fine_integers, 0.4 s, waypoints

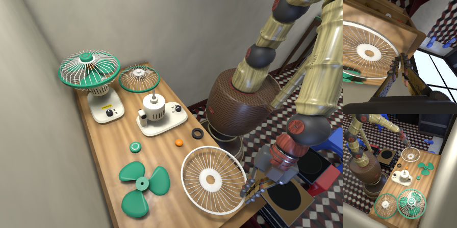R 391 516 64, 33 24 -91, -60 80 -1, 4. Camera 690 545 614, -23 -59 -78, -95 30 5
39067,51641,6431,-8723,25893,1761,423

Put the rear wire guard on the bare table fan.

39460,51100,10320,-8677,25913,1727,7
